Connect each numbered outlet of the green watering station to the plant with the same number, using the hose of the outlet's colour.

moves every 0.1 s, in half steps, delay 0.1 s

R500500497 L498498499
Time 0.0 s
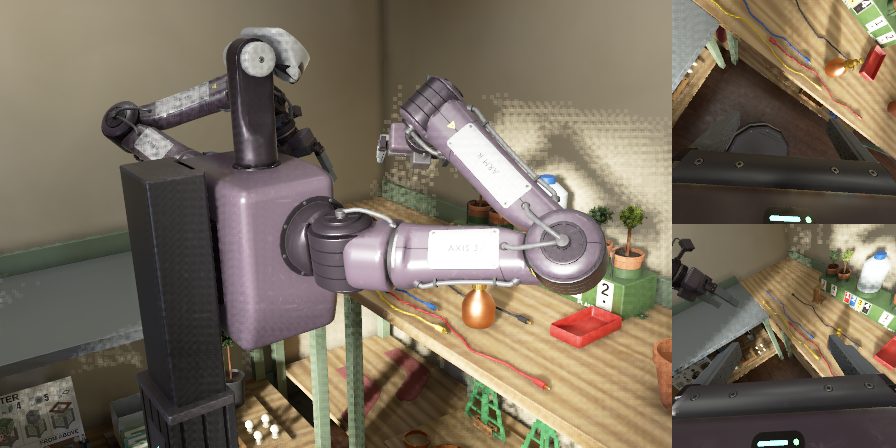C519 R533575557495549587599510500110e568580443 L482604621541590513582470451110e383565613

R500496497 L498496499
R500486497e500488500 L498486496e502486501
R497472498e500472500 L498472496e502472501
R497460498e502462501 L498460499e502460501
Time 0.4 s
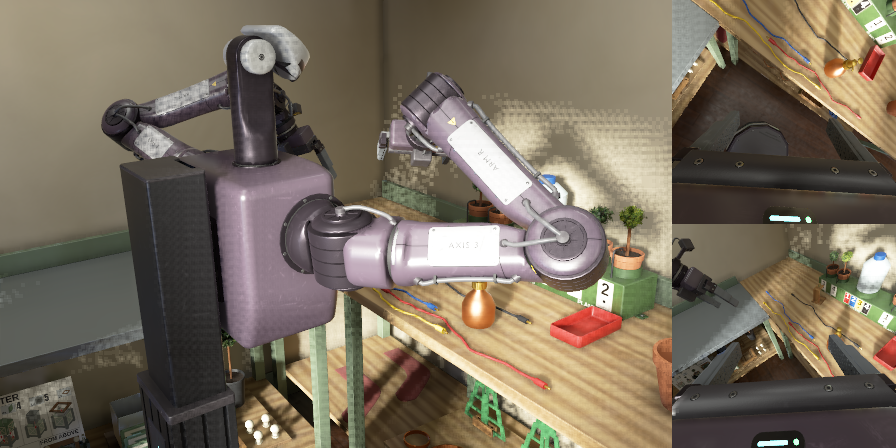C519 R533572558495550587599510500110e568577443 L482600621541590513582470451110e383562613

R498452496e502456504 L498452499e503454500
R500448497e501456506 L500448497e503452500
R498456499e500460503 L500456497e502458501
R498462499e502464501 L498462499e500462500
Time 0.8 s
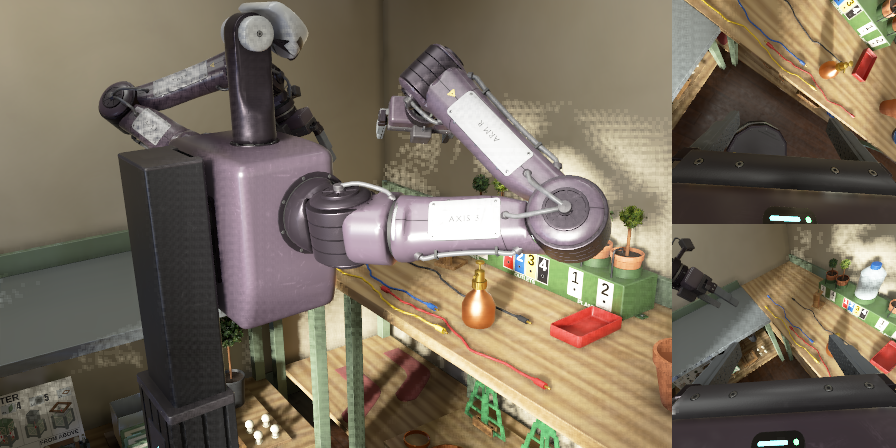C519 R533562557495550587599510500110e568567444 L482590621541590513582470451110e383552612

R500464497e500466500 L497464498e500462500
R498462496e500464500 L497462498e502460501
R498458496e500458500 L500458497e502458501
R498460499e500460500 L500460497e502460501
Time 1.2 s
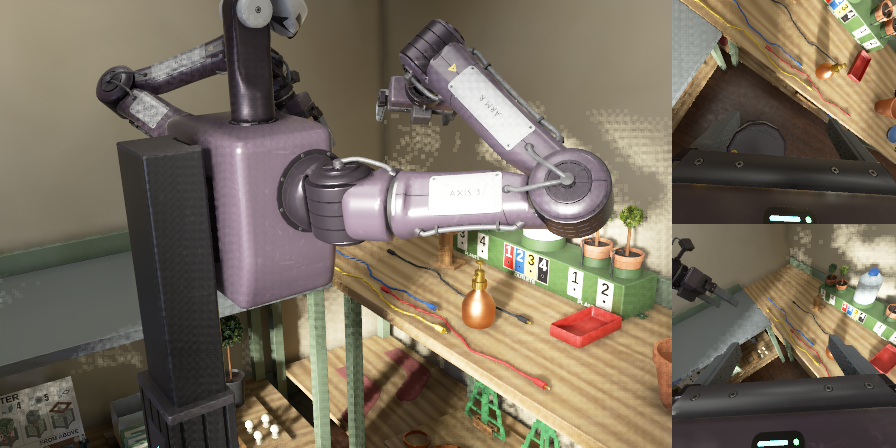C519 R533555557495550587599510500110e568561444 L482583622541590513582470451110e383546612

R498462499e500464500 L498462499e502462501
R500464497e500466500 L498464499e502462501
R500462497e500464500 L498462496e502462501
R498462496e500464500 L498462496e502462501
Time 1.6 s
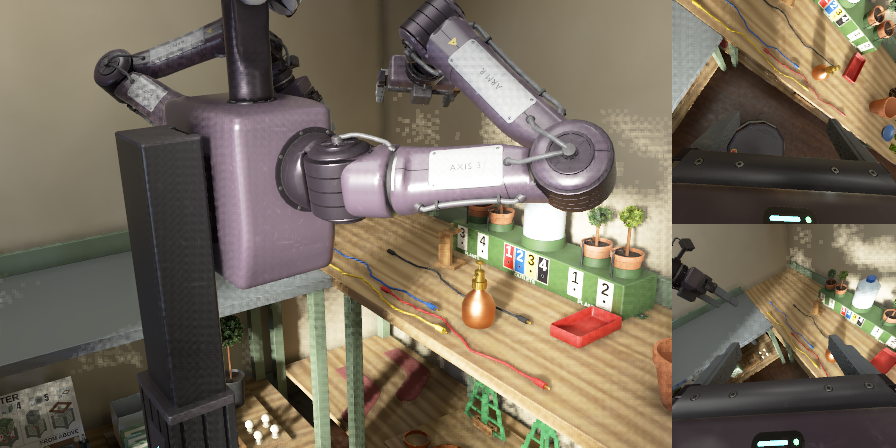C519 R533546558495550587599510500110e568553444 L482575622541590513582470451110e383537612

R498462496e500464500 L498462496e502462501
R497468498e500466497 L498468499e500464503
R498478499e499474494 L498478499e499474504
hold
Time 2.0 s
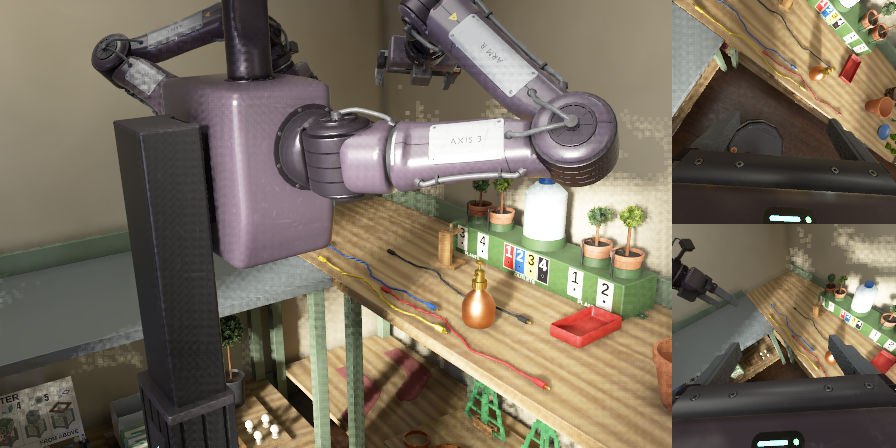C519 R532539557495550587599510500110e568545444 L482567622541590513582470451110e383529612

hold
hold
hold
hold
B501501499
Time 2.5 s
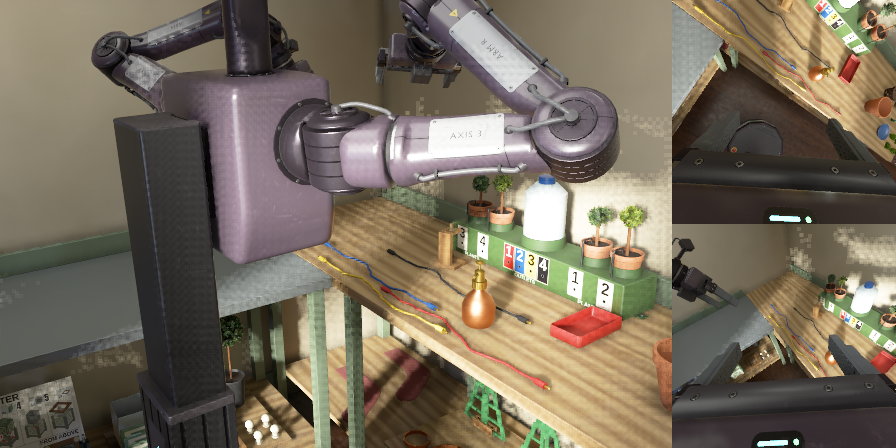C519 R533539558495550587599510500110e568543443 L482567622541590513582470451110e383528613

B504504492
B511510479
B520518465
B527524452
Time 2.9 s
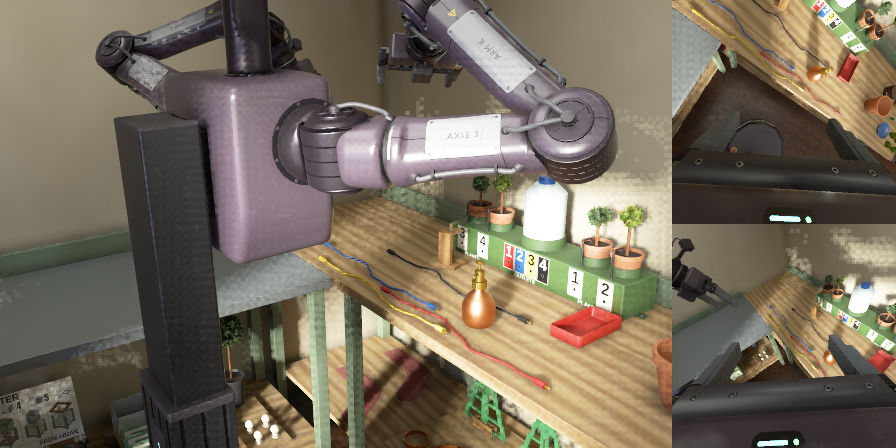C519 R534538557498549587599510497110e567543443 L485567622542590512580470449110e387528617

R503502511 B533529442
B538532435
B541535430
B542535427
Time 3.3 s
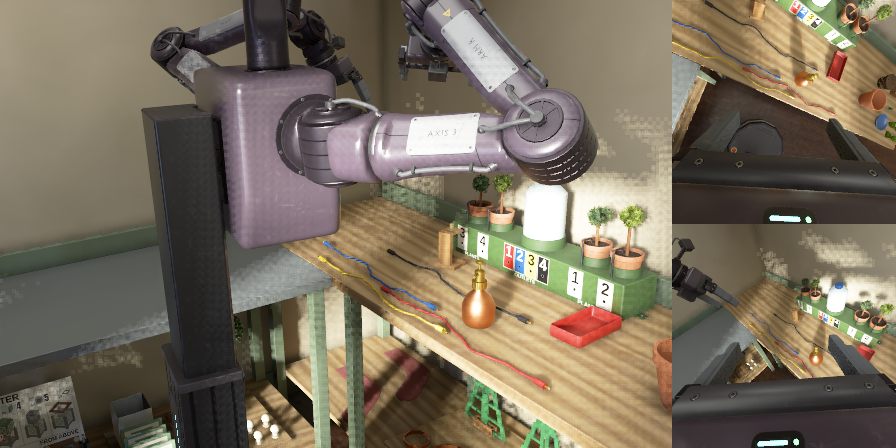C519 R549539562514550586597510478110e557543443 L514567636543590503569469434110e420528653

B541535426
B539533430
B536530436
B531527445
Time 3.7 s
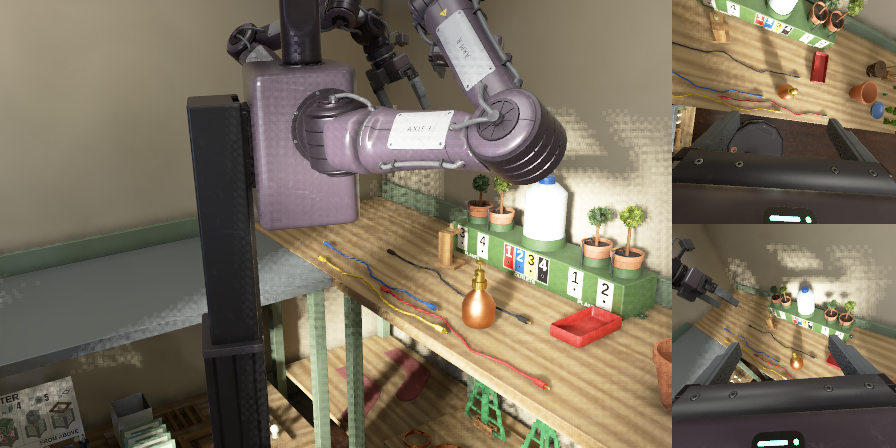C519 R564539562531550581591510459110e549543443 L544567641543590495555469422110e450528673

B525522455
B518516468
B510509482
hold
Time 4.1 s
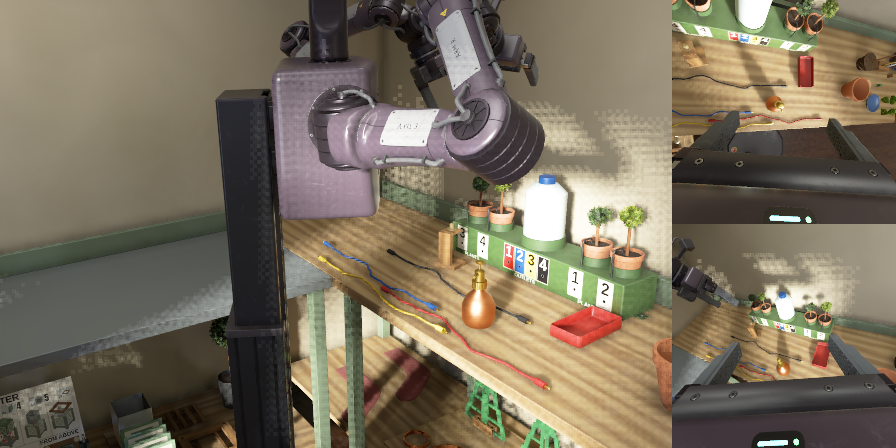C519 R575539561542550576584510447110e543543444 L566567642542590489543469415110e477528687

hold
hold
hold
hold
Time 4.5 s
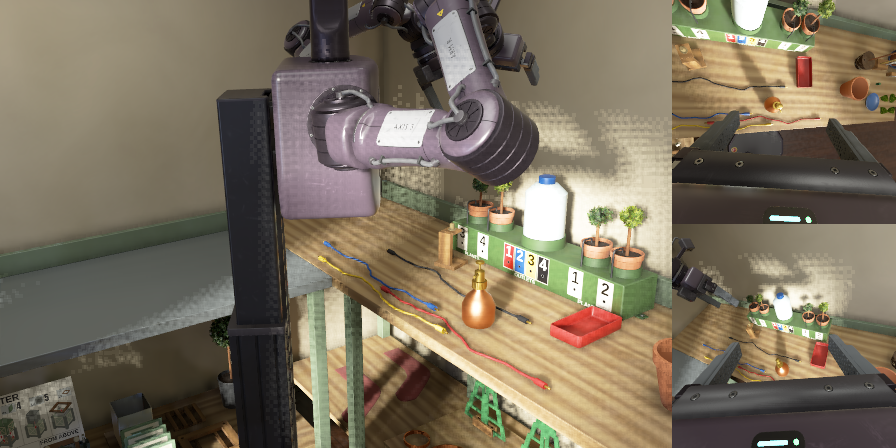C519 R574538560543549576584510446110e543543445 L566567641542590489542470415110e478528687

hold
hold
hold
hold
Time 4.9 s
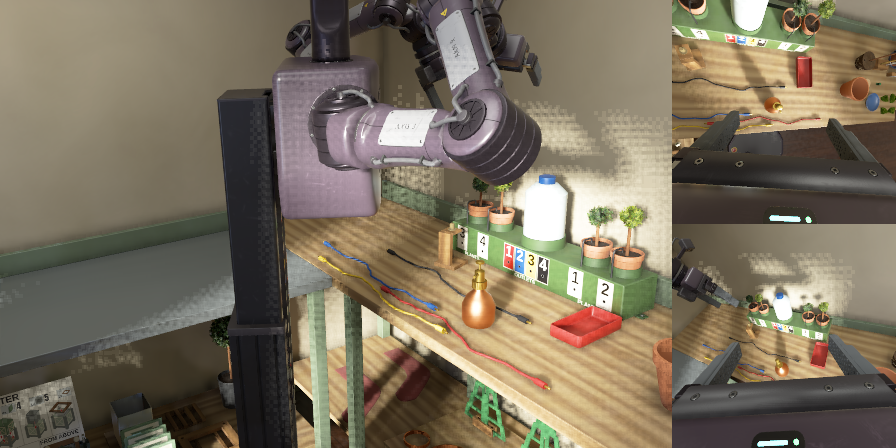C519 R575539560543550576584511446110e543543445 L568567641542590488542470415110e479528688

hold
E506501
E527506
E558512
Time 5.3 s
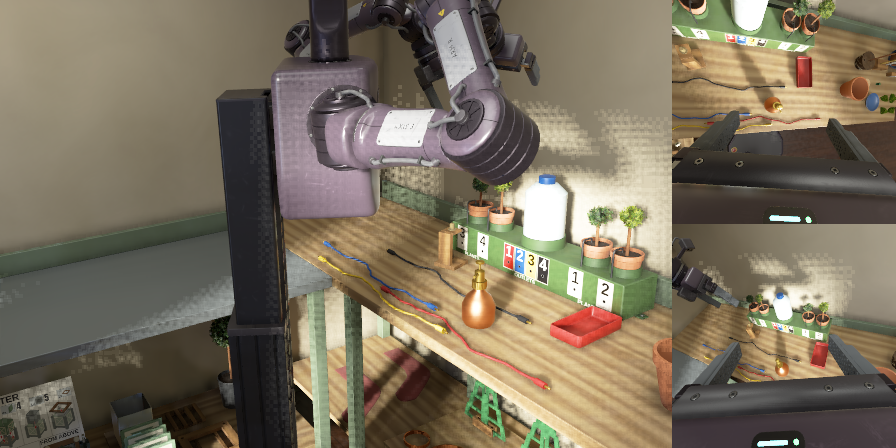C519 R575538560543550576584510446110e543543445 L567567641542590489542470415110e479528688

E587518
E601521
E595520
E568515
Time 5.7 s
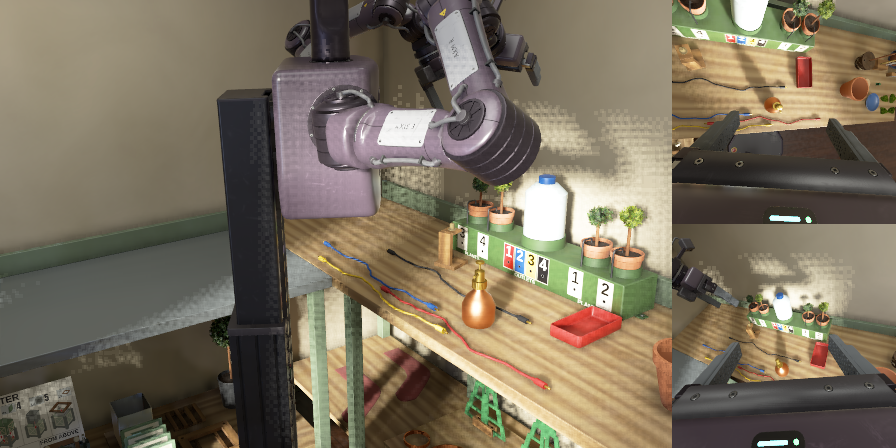C519 R575539560543550576584510446110e543543445 L567567641542590489542470415110e479528688

hold
hold
hold
hold
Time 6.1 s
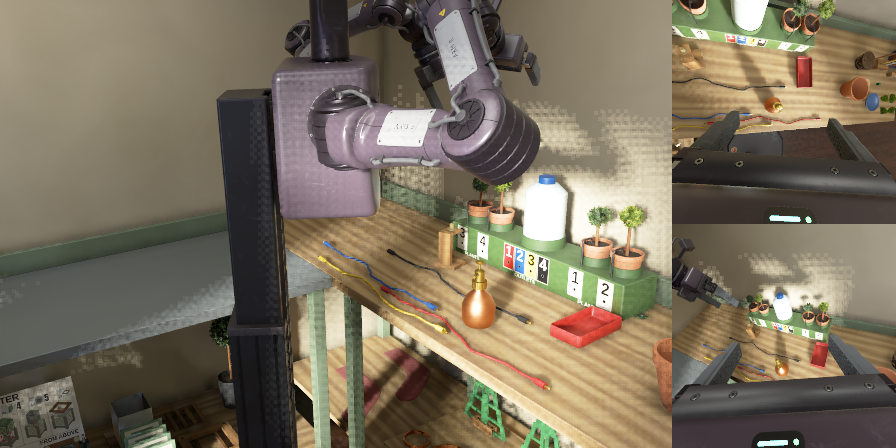C519 R575539560543550576584510446110e543543445 L567567641542590489542470415110e479528688

hold
hold
L499500497500500500460
L513502494496504495460e497498498
L531506490493510488460e492500497
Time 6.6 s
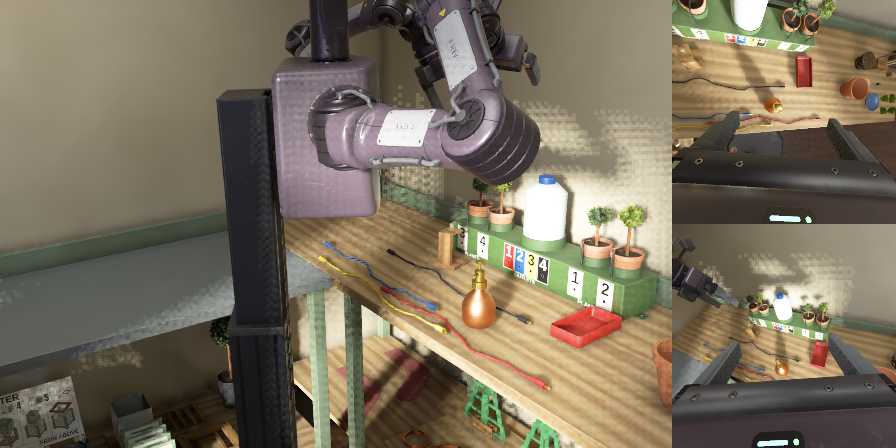C519 R575538560543550576584510446110e543543445 L568567641542590488542469415110e479528688

L553510485491514482460e501508503
L573514481487516477460e516522513
L587522479485514473460
L595528480484510470460
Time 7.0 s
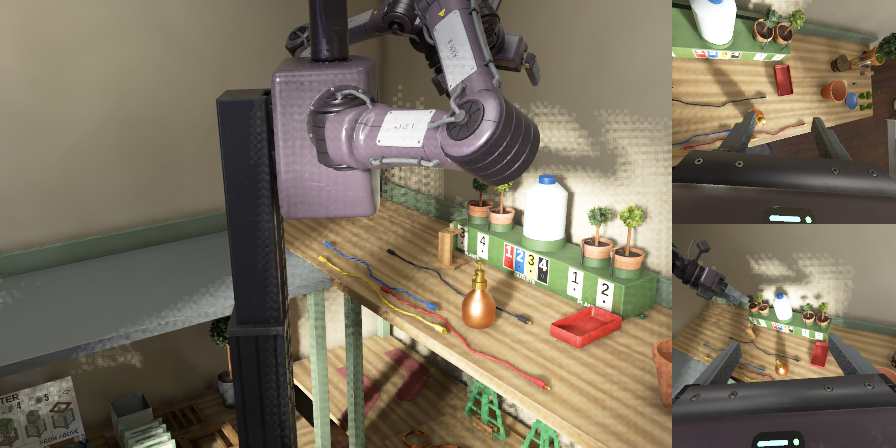C519 R575538560543550576584510446110e543543445 L584571637554580474525455414059e481532690

L597534481485506468469
L594538481486502471500
L589546482490496476500
L587556486493492478500
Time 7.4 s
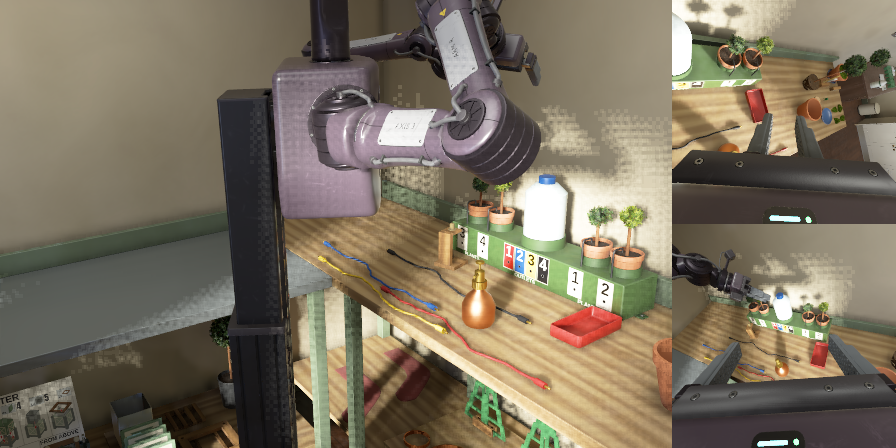C519 R575539560543550576584510446110e543543445 L603578634567566465514443419028e488537692

L581564487493488481500
L575570488496486485500
L567576487499484490500
L560584485502484494500
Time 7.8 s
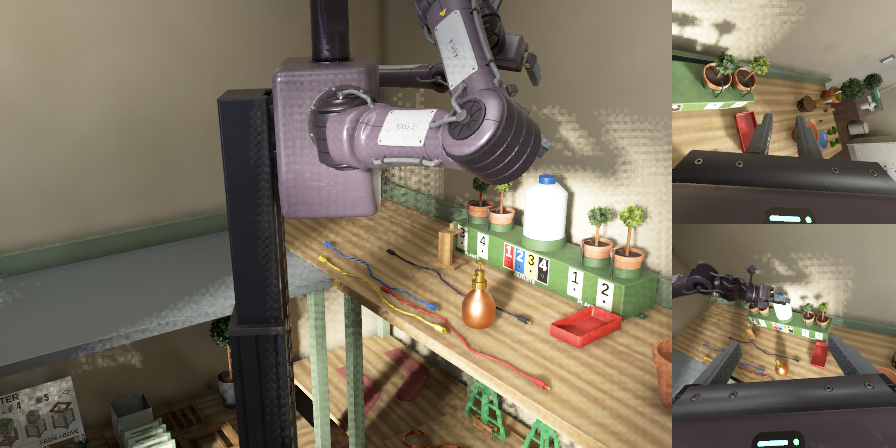C519 R575539560543550576584510446110e543543445 L621593632577556469514439422028e502550694

L553588482505484496500
L546592482507482500500
L536594478509482504500
L528598476513484506500
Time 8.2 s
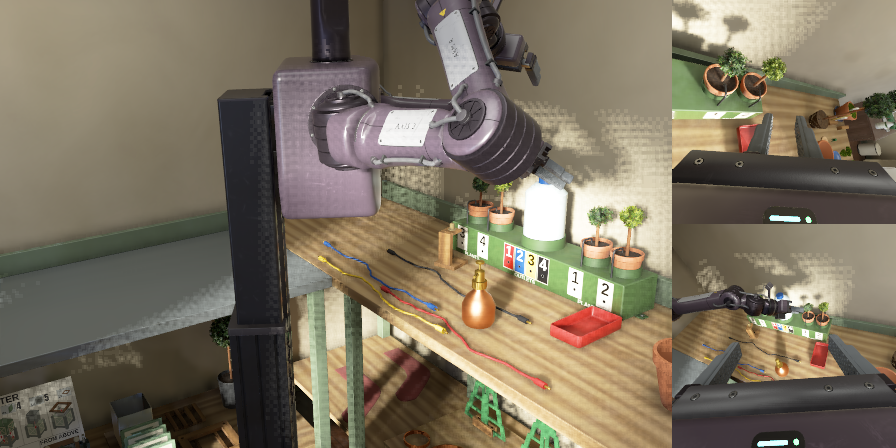C519 R575539560543550576584510446110e543543445 L633615628580557483525442422028e518573689

L522600474514484507500
L514600471515484510500
L506600470517486514500
L500600468519486515500
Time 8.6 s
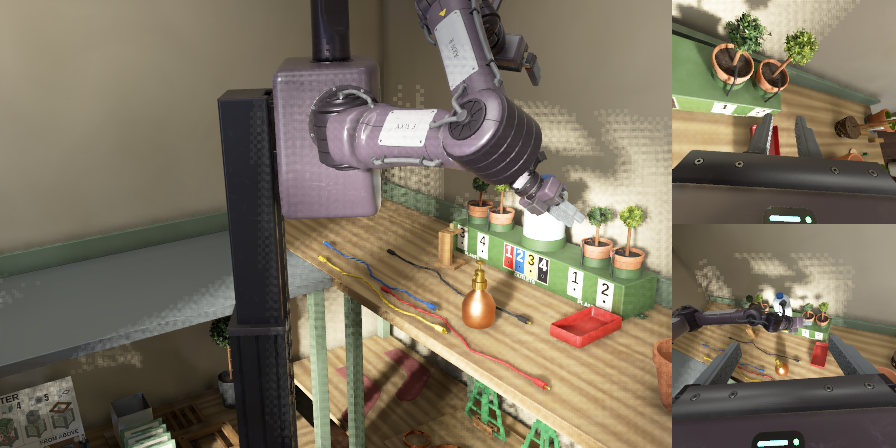C519 R575539560543550576584510446110e543543445 L637635623577563497536452420028e525584682

L493598464522488514500
L485594461523490516500
L476592460525490519500
L472590459527492521500
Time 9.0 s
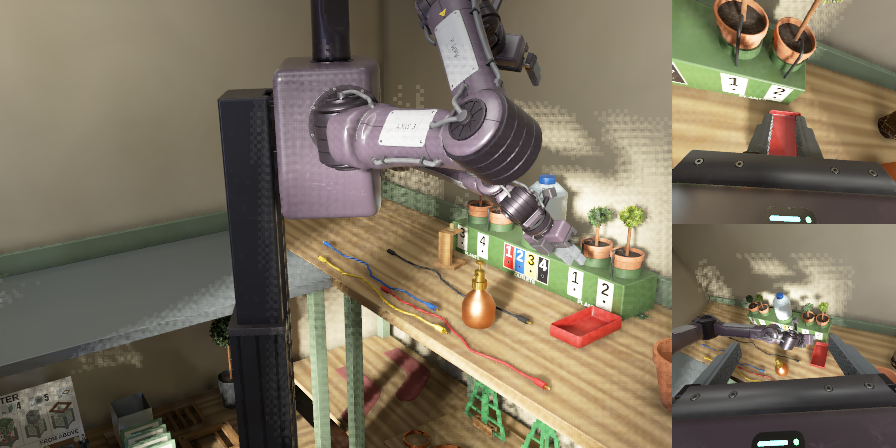C519 R575539560543550576584510446110e543543445 L636657615569571515548471417028e534595670

L467582459525494519500
L465570459524494518500
L471550468519496515500
L479530481512498511500
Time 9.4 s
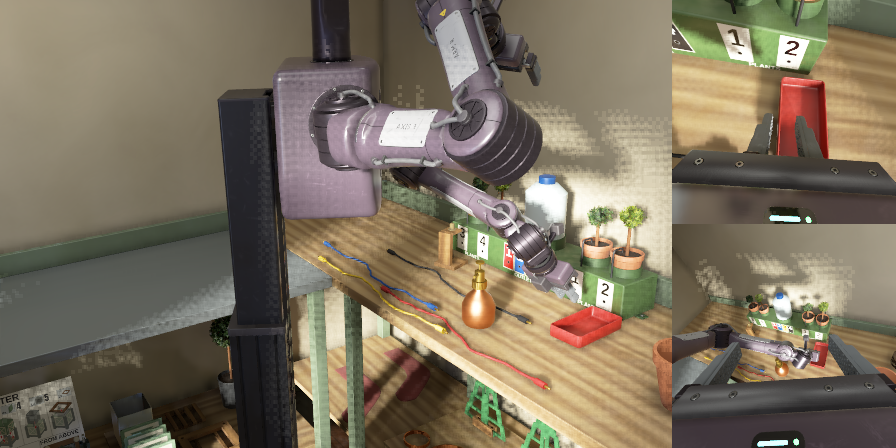C519 R575539560543550576584510446110e543543445 L629674606557576532555494416028e542602655

L488514492507500504500
hold
L499498502500500500500
hold
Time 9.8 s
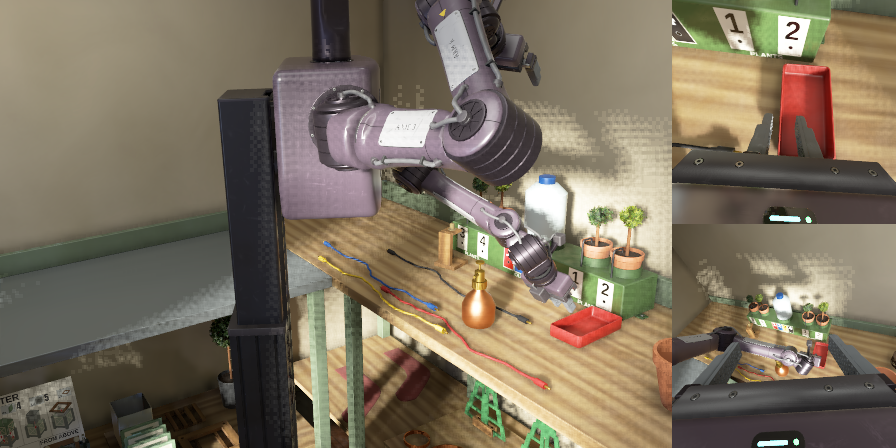C519 R575539560543549576584510446110e543543445 L627677604554576536555500416028e543604650

L499500502
L504512508
L514524514500498500500
L524536521
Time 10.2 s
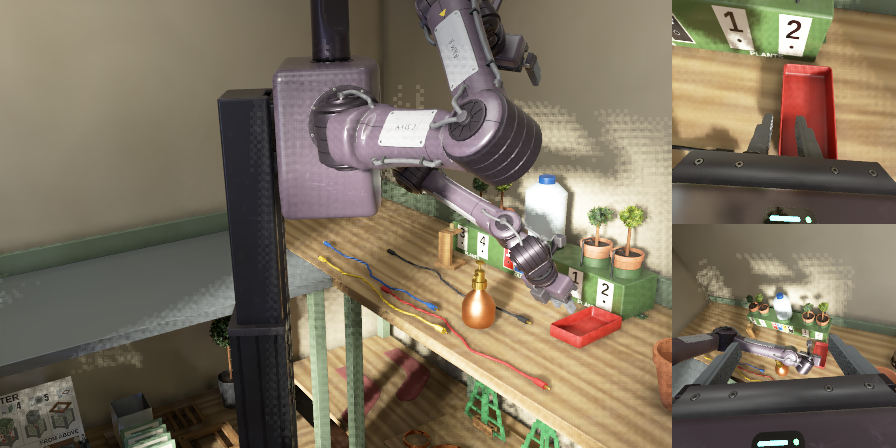C519 R575539560543549576584510446110e543543445 L629680606553576536556500417028e544604649

L528542523500498500500
L523538520
L517524514
L507510507498500499500
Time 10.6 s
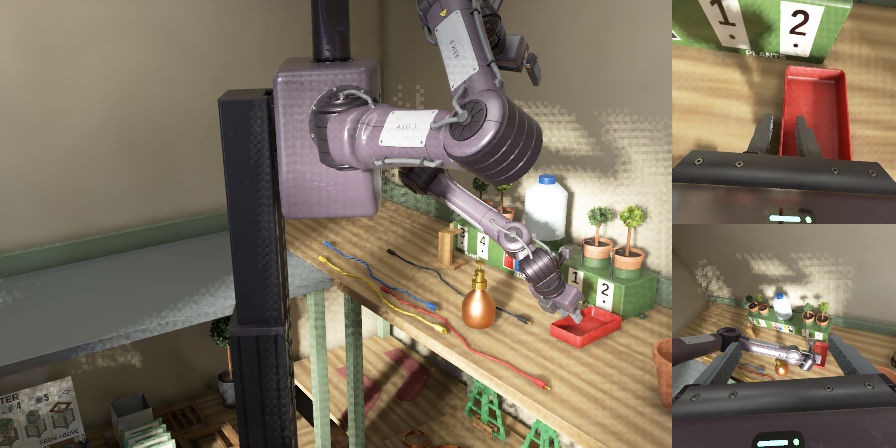C519 R575539560543550576584510446110e543543445 L634687610553576537556501417028e546604645

hold
hold
hold
hold
hold
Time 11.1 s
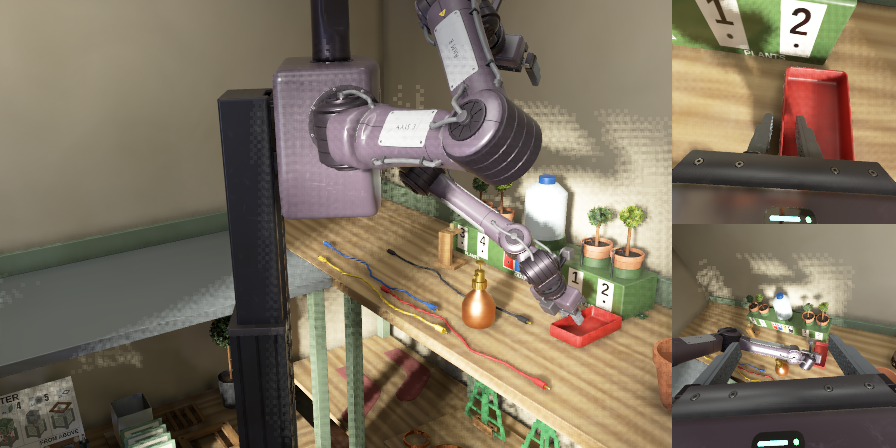C519 R575539560543550576584510446110e543543445 L635688610553577536556500417028e547604645

hold
L496498502
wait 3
L497498501500500500497
hold
hold
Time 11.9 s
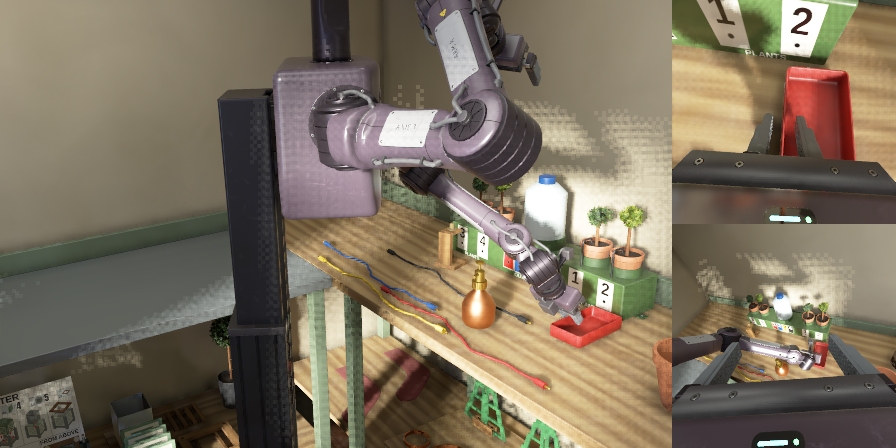C519 R575539560543550576584510446110e543543445 L634688610553577536556500417028e547604645

hold
hold
L499498502500500500497
hold
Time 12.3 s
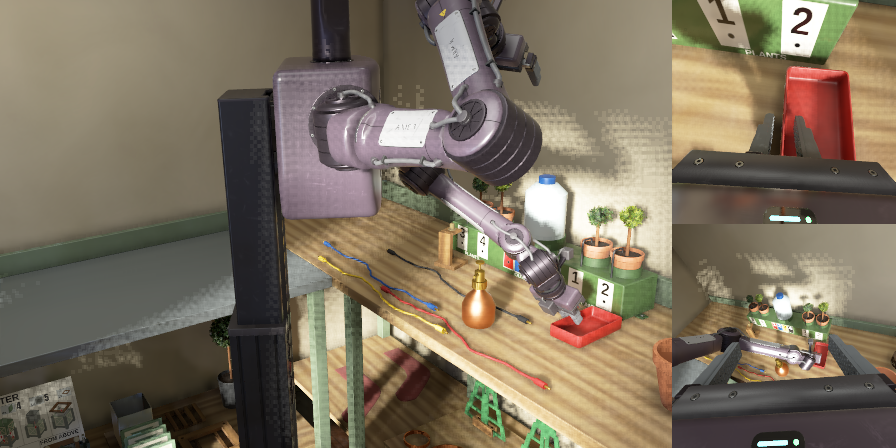C519 R575539560543550576584510446110e543543445 L634688611553577536556500417022e547604645

L498498499500500500497
L498498499
L499498502500500500497
L499498502
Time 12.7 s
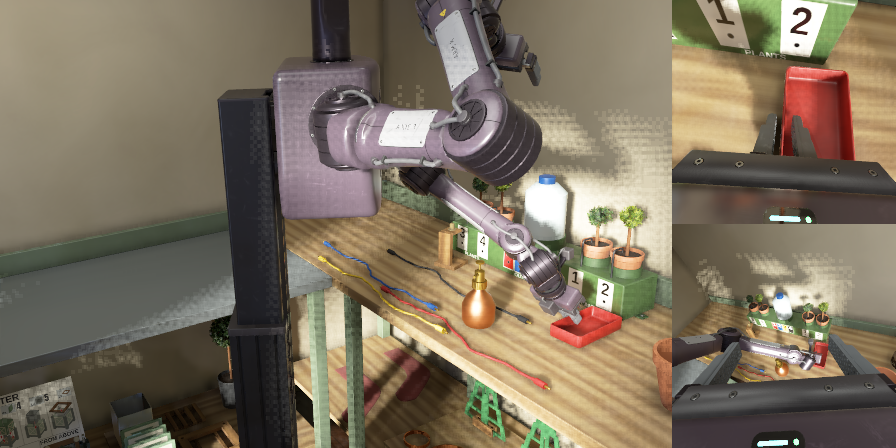C519 R575539560543550576584510446110e543543445 L634688610553577536556500417016e547604645

L497498501500500500497
hold
L497500501500500500497
hold
